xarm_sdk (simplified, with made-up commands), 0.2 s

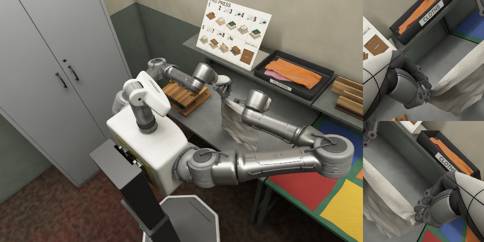R 549 -146 1102, 0 0 -100, 97 23 0, 0, tips 17 40 135, 26 53 135, 6 52 136, -11 47 60. L 550 62 1101, 0 0 -100, -98 20 0, 0, tips 17 -43 133, 25 -58 135, 6 -56 133, -11 -47 60. Base. Camera -179 -552 2050, 37 53 -76, 71 -69 -14
right.set_servo_cartesian([549.3, -146.1, 1101.6, -179.9, 0.1, 103.4])
right.set_gripper_position(0)
right.move_thumb(16.7, 39.9, 135.3)
right.move_index(26.1, 52.6, 135.2)
right.move_middle(5.8, 51.9, 136.0)
right.move_ring(-10.6, 46.7, 60.3)
left.set_servo_cartesian([550.1, 62.4, 1100.6, 180.0, -0.2, -101.4])
left.set_gripper_position(0)
left.move_thumb(17.5, -43.2, 132.8)
left.move_index(25.0, -57.9, 134.9)
left.move_middle(5.6, -56.3, 133.4)
left.move_ring(-11.1, -46.6, 60.4)
base.move(0.0, 0.0, 0.0)

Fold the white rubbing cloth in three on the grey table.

right.set_servo_cartesian([558.9, -146.1, 1073.6, -179.9, 0.1, 103.4])
right.set_gripper_position(1)
right.move_thumb(19.5, 63.9, 126.3)
right.move_index(22.7, 43.2, 131.3)
right.move_middle(5.4, 41.5, 130.2)
right.move_ring(-10.6, 46.0, 60.7)
left.set_servo_cartesian([559.4, 62.7, 1072.1, 180.0, -0.2, -101.4])
left.move_thumb(18.4, -58.8, 126.8)
left.move_index(23.2, -49.6, 131.6)
left.move_middle(5.6, -50.2, 130.3)
left.move_ring(-11.0, -46.6, 60.4)
base.move(0.0, 0.1, 0.0)
